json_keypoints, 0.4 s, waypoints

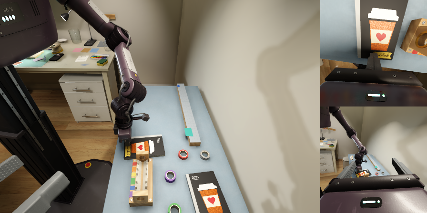R 363 -319 414, 27 96 -7, 92 -24 32, 110. L 349 30 34, 0 0 -100, 28 -96 0, 0. Base. Camera 547 -402 628, -10 77 -63, 99 16 3
{"right": {"points": [330.7, -434.7, 421.8, 303.5, -304.0, 393.2, 423.0, -334.9, 434.1]}, "left": {"points": [348.5, 30.0, 154.4, 351.4, 20.1, 34.4, 345.8, 39.3, 34.3]}, "base": [0.0, 0.0, 0.000]}

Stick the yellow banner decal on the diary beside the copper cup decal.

{"right": {"points": [330.9, -434.9, 421.7, 303.7, -304.3, 393.1, 423.2, -335.1, 434.0]}, "left": {"points": [348.6, 29.8, 149.1, 353.7, 12.8, 29.1, 343.9, 46.4, 29.0]}, "base": [0.0, 0.1, 0.000]}
